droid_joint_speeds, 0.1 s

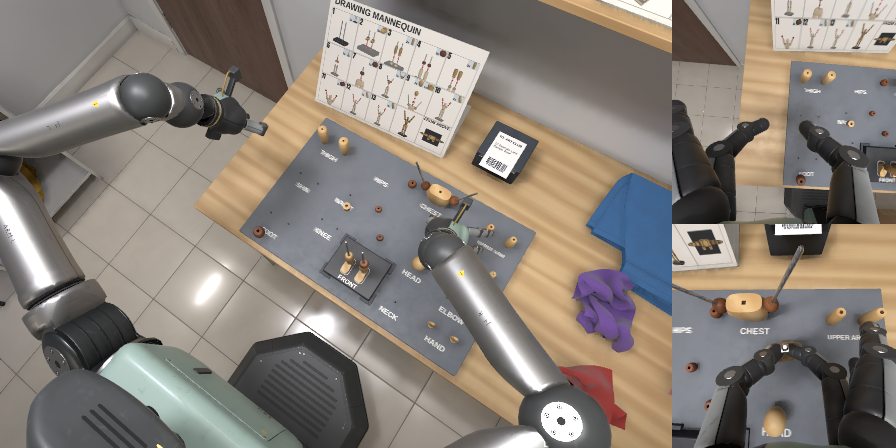R joints 109 32 -121 102 -51 -20 -117, 672 -149 105, 57 5 -82, 8 -100 -1, 0, tips 0 -9 144, 23 88 141, 0 9 146, -23 85 142. L joints 135 60 -120 112 -72 1 -130, 595 341 264, 50 0 -87, -1 -100 0, 34, tips 0 27 145, 23 -102 129, 0 -25 147, -23 -103 129. Torso joints 650. Base. Camera 304 -163 1049, 22 25 -94, 55 -83 -9

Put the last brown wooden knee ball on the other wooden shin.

[0.14, 0.02, 0.08, 0.05, -0.15, 0.11, 0.06, 1.00, 0.000, 0.000, 0.000, 0.000, -0.014, 0.007, 0.000, 0.000, 0.000, 0.000, 0.000, 0.000, 0.00, 0.00, 0.00, 0.00, 0.00, 0.00, 0.00, 0.73, 0.000, 0.000, 0.000, 0.000, 0.000, 0.000, 0.000, 0.000, 0.000, 0.000, 0.000, 0.000, 0.000, 0.000, 0.000, 0.00]
